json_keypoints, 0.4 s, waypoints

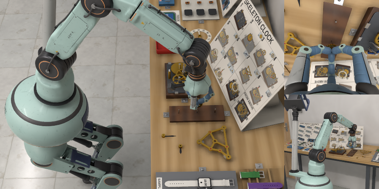R 472 -171 65, 6 2 -100, 37 93 4, 3, tips 0 -9 132, 9 4 132, -9 5 133. Base. Camera 302 -1231 1315, -2 66 -75, 100 -2 -4
{"arm": {"points": [464.6, -174.1, 184.6, 467.5, -182.1, 64.3, 476.0, -160.5, 65.4], "thumb": [0.0, -9.3, 132.3], "index": [8.8, 4.5, 132.3], "middle": [-8.6, 4.6, 132.7]}, "base": [0.0, 0.0, 0.000]}

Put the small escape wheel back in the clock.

{"arm": {"points": [457.8, -136.2, 244.3, 461.4, -143.2, 124.1, 468.9, -124.1, 125.0], "thumb": [0.0, -7.7, 131.0], "index": [5.7, 2.9, 130.2], "middle": [-5.6, 3.0, 130.4]}, "base": [0.1, 0.1, 0.000]}
